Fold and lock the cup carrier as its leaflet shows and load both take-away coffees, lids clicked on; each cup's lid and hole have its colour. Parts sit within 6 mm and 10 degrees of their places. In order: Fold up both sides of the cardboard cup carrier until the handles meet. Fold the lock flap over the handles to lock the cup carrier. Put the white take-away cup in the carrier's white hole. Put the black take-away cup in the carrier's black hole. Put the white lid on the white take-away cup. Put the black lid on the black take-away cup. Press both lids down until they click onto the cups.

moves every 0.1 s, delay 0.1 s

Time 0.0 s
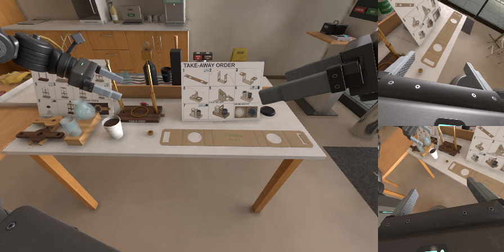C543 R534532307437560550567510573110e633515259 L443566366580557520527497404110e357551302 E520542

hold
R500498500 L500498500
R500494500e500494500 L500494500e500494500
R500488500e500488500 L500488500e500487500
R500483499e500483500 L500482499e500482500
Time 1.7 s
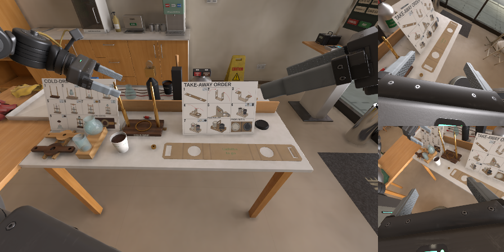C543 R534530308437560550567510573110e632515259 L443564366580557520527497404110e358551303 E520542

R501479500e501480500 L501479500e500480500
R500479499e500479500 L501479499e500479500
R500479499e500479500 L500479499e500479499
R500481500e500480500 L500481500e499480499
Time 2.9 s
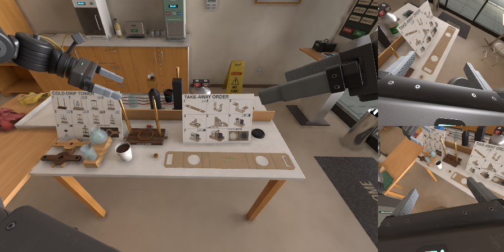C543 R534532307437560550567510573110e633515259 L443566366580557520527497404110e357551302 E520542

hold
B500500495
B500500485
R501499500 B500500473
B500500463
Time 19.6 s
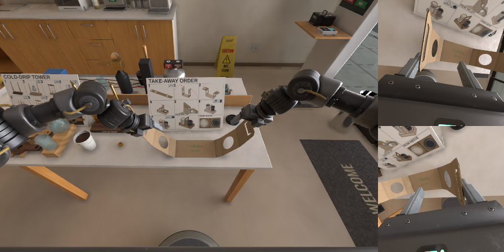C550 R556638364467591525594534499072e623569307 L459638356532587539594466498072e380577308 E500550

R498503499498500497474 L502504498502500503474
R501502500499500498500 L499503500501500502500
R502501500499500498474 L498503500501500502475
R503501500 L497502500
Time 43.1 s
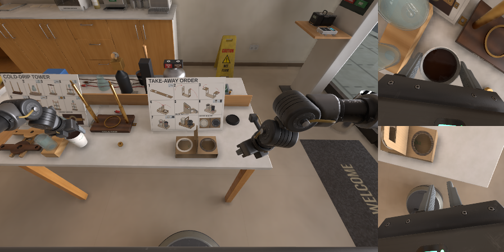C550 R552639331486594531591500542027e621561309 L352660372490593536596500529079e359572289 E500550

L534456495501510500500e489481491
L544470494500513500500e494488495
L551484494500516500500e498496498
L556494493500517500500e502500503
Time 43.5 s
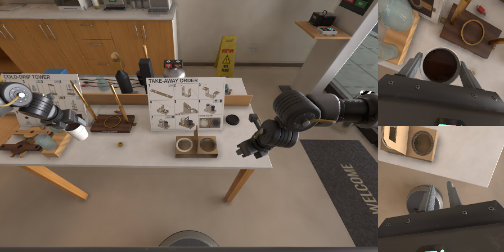C550 R552639332486594531591500542027e621561310 L367644370495593537599500513079e356567287 E500550

L558497492500517500500e503501504
L558498492500517500500
L557498492500518500500
L557499491500518500500
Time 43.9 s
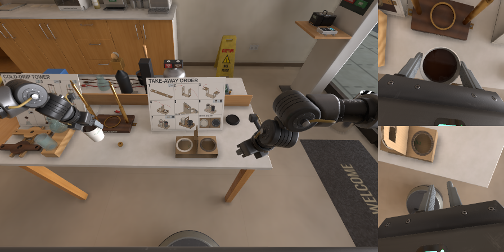C550 R552639332486594531591500542027e621561310 L391644367504593537599500488079e359568290 E500550

L557499491500517499500
L556499492500517499500
L555499491500517500500
L556499491500517500500
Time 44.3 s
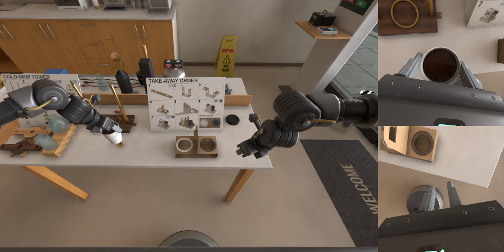C550 R552639332486594531591500542027e621561310 L412644364513593535594500466079e363570295 E500550

L556499491500517500500
L557499491500517500500e525502523
L556499490500517500500e527501523
L556499490500517500500e530502523
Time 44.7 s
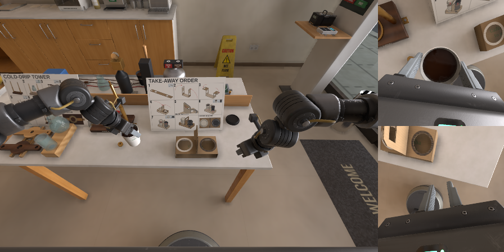C550 R552639332486594531591500542027e621561310 L436644360521593531582500443079e372572304 E500550

L556499490500517500500e531503522
L556499490500517499500
L555501491500516499500
L551508491500515500500
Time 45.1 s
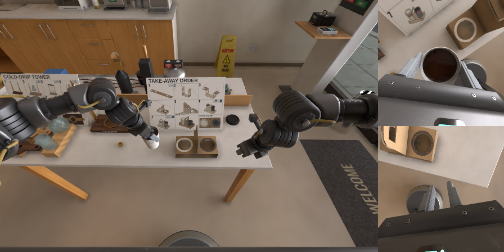C550 R552639332486594531591500542027e621561310 L460644356528593525566500424079e386573313 E500550

L542514492500513500500
L525510495500508500500
L508502498
hold
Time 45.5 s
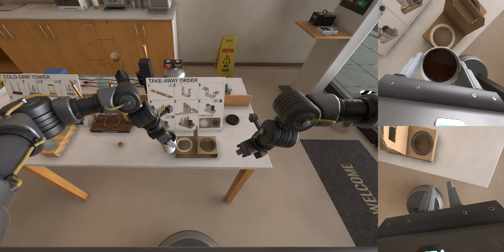C550 R552639332486594531591500542027e620561309 L478648353532593519550500414079e399577319 E500550

hold
L499499500
hold
L509500505
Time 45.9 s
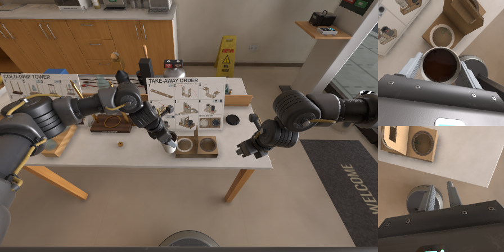C550 R552639332486594531591500542027e621561310 L478648353532593519551500414079e399577319 E500550

L521501513
L530502518
L532502520
L528506517
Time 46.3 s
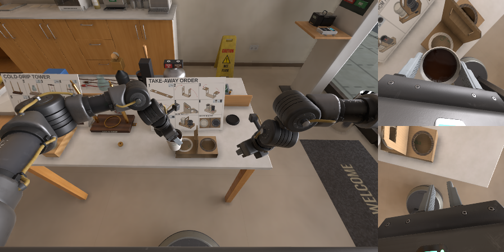C550 R552639332486594531591500542027e621561310 L486649358532593519551500414079e407577322 E500550

L520512512
L511518506
L503521502
L500521500
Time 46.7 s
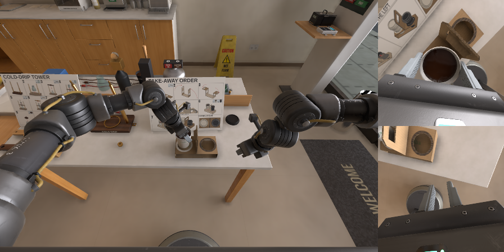C550 R552639332486594531591500542027e621561310 L495655364532593519551500414079e419581324 E500550

L500519500
L500516500
L500516499
L500511499
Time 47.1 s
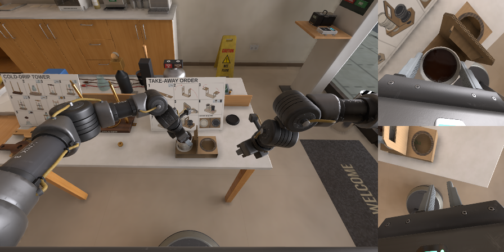C550 R552639332486594531591500542027e621561310 L495664364532593519551500414079e420585322 E500550

L499504500
L499500499
hold
L500499499500500500512
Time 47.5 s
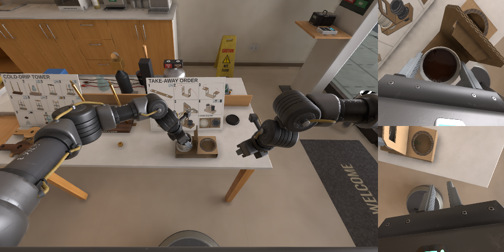C550 R552639332486594531591500542027e621561310 L495666364532593519551500414079e420586322 E500550

L500500500
hold
hold
hold
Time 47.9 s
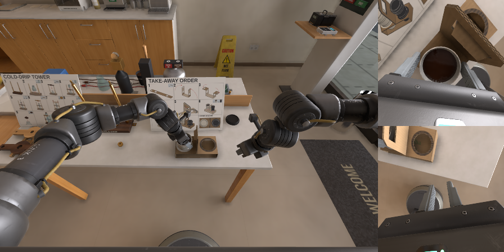C550 R552639332486594531591500542027e621561310 L495666364532593519551500414091e420586322 E500550

L499488499
L497470498
L490459494500498500500
L480461486499494500500
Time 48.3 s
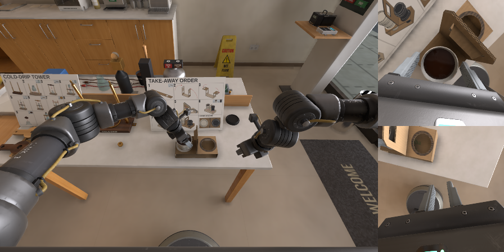C550 R552639332486594531591500542027e621561310 L494660363532593519551500414091e418583323 E500550

L469470478499489500500
L458481470499485501500
L453487467499483501500e457489488
L451489466499482501500e457480488
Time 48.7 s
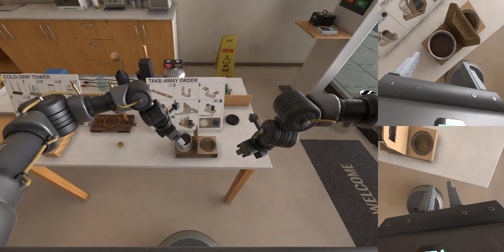C550 R552639332486594531591500542027e621561310 L480646353528593524565500424091e400576320 E500550

L451489465499482501500e461471489
L452490464498482501500e465467489
L451490465498482501500e467468487
L451489465498482501500e469467486
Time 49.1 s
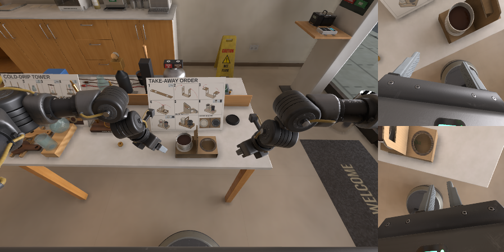C550 R552639332486594531591500542027e621561310 L459641338520593530583500444091e384563314 E500550

L464492473498486500500e479476488
L482497487499493500500
L496501497
hold
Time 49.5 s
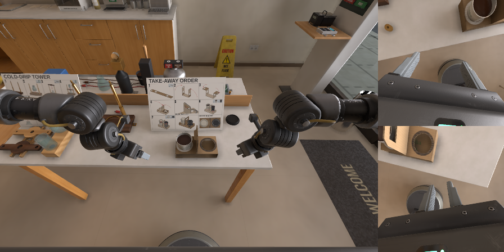C550 R552639332486594531591500542027e621561310 L447639330515594532591500458091e378557311 E500550

hold
hold
hold
B500500497
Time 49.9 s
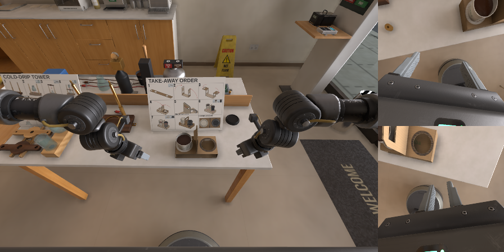C550 R552639332486594531591500542027e621561310 L447639329515594531591500458091e378557311 E500550

B500500491
B501500485
B501500479
R501500500 B501500473
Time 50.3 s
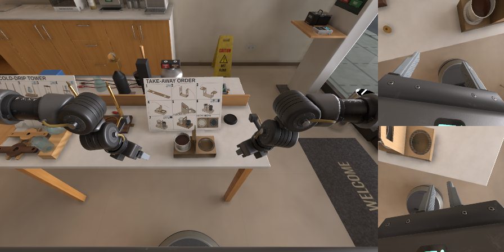C550 R552639332486594531591500542027e622561309 L447639329515594531591500458091e379557312 E500550

L501500500 B502500467
B502500461
R501500500 B502500457
L501499500 B502500452
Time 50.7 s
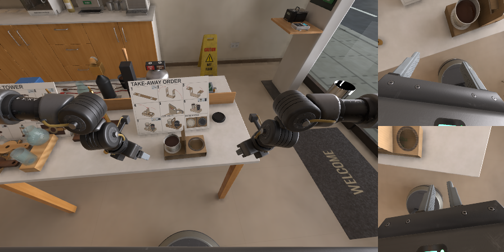C550 R552639332486594531591500542027e623561308 L447639329515594531591500458091e380557313 E500550

L501499500 B502500447
B502500443
B503500438
B503500434
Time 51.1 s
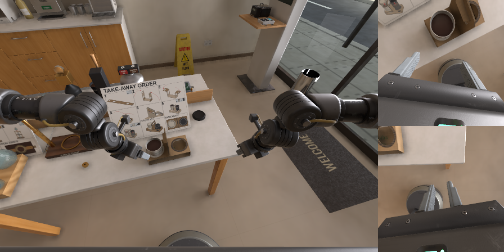C550 R552639332486594531591500542027e621561309 L447639330515594531591500458091e379557311 E500550

R501500500 B503500431
L501500500 B504500428
B504500424
B503500422
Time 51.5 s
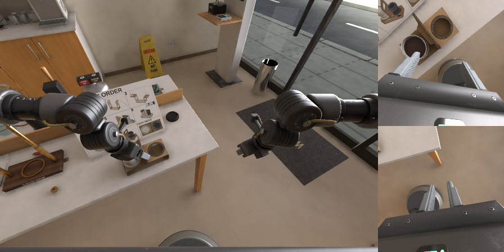C550 R552639332486594531591500542027e624561306 L447639330515594531591500458091e382557315 E500550

R500500499500501500500 B503500419
B504500417
B504500417
B504500415
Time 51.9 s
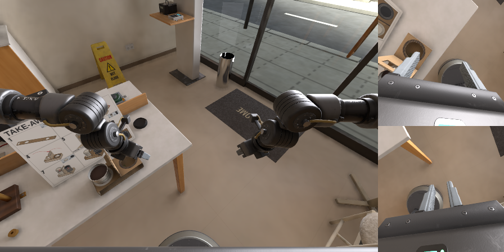C550 R552639331486594531591500542027e624561306 L447639330515594531591500458091e382557316 E500550

B504500415
B504500414
B504500415
B504500417
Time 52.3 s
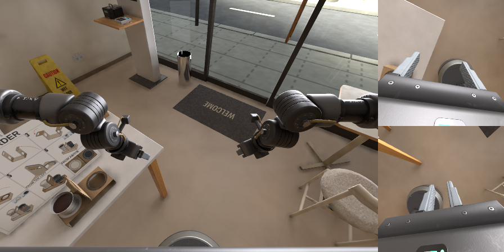C550 R552639331486594531591500542027e621561309 L447639330515594531591500458091e379557311 E500550

B504500418
B504500418
B504500420
B503500423
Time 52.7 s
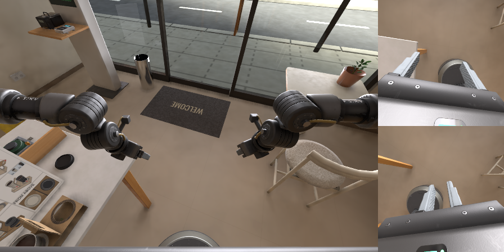C550 R552639331486594531591500542027e624561306 L447639330515594531591500458091e382557315 E500550

B503500427
B503500430
B504500432
B503500437
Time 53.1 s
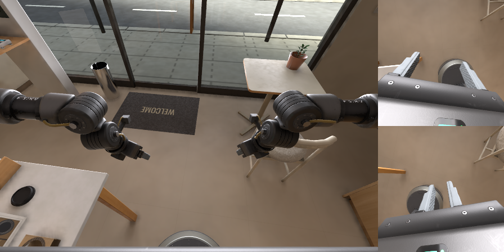C550 R552639331486594531591500542027e621561310 L447639330515594531591500458091e379557311 E500550

B503500442
B503500446
B503500450
L499500499 B502500456
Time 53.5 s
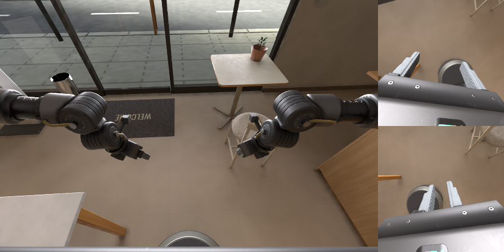C550 R552639331486594531591500542027e621561309 L447639330515594531591500458091e379557311 E500550

B502500461
R499499500 B502500466
B501500471
R499500501 B501500477
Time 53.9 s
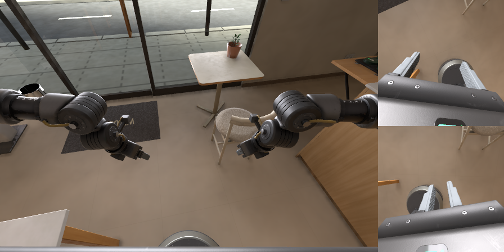C550 R552639332486594531591500542027e622561308 L447639330515594531591500458091e379557313 E500550

R499500500500499500500 B501500483
L498499499 B501500489
R499500500
L499500500
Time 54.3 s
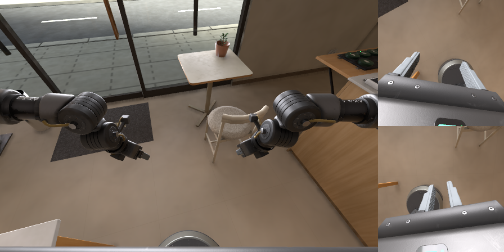C550 R552639332486594531591500542027e621561310 L447639329515594531591500458091e378557311 E500550

B503500503
B507500506
B511500508
B514500509
